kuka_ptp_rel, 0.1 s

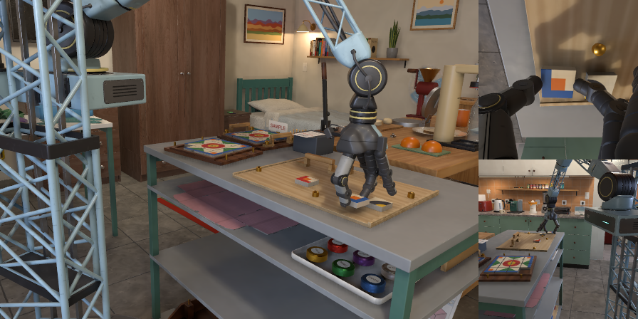R joints 74 53 1 93 -2 34 -49, 269 -693 52, 1 -1 -100, 92 -39 1, 45, tips 0 -36 176, 30 111 168, 0 33 177, -30 105 172. Torso joints 658. Camera -655 -899 373, 84 48 -26, 50 -86 3

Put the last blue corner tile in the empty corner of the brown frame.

PTP_REL {A1 -1.48, A2 -1.49, A3 -0.59, A4 2.92, A5 0.86, A6 -1.47, A7 2.63}
GRIP(30.6)
SET_index({index_x 0.0, index_y -0.9, index_z 0.7})
